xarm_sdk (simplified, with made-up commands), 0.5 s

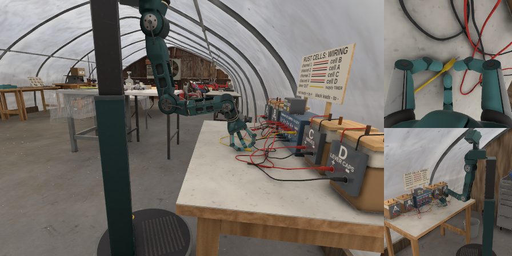R 466 -203 9, 30 -43 -85, -46 -84 27, 25, tips 0 -21 136, 18 10 137, -18 10 137. Base. Camera -56 -926 327, 31 92 -25, 95 -32 2
arm.set_servo_cartesian([466.1, -203.2, 9.4, 162.4, -27.1, -20.5])
arm.set_gripper_position(143)
arm.move_thumb(0.0, -20.7, 136.5)
arm.move_index(17.9, 10.4, 136.7)
arm.move_middle(-18.0, 10.4, 136.5)
base.move(0.0, 0.0, 0.0)

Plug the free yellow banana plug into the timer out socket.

arm.set_servo_cartesian([466.1, -203.1, 1.3, 162.4, -27.2, -20.5])
arm.set_gripper_position(110)
arm.move_thumb(0.0, -15.5, 136.2)
arm.move_index(12.9, 7.4, 136.7)
arm.move_middle(-13.9, 8.3, 136.1)
base.move(0.1, 0.0, 0.0)
